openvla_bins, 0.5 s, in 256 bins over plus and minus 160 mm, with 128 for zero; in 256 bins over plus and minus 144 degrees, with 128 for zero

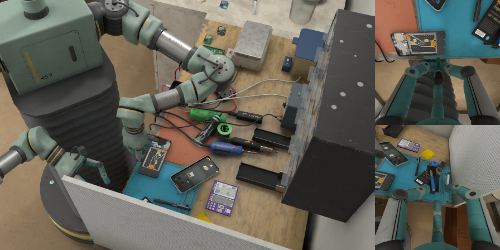R -266 192 1229, 77 61 20, -51 77 -37, 36, tips 0 -26 146, 23 13 147, -22 12 146. L -162 92 1345, -1 57 82, 17 81 -56, 6, tips 0 14 146, 9 -5 147, -8 -3 146. Base. Camera 1259, 1 -58 -82

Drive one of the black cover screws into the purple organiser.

128 128 128 128 128 128 64 128 128 128 128 128 128 128 128 128 129 130 126 127 159 172 59 128 128 128 128 128 128 128 128 128 128 128 128
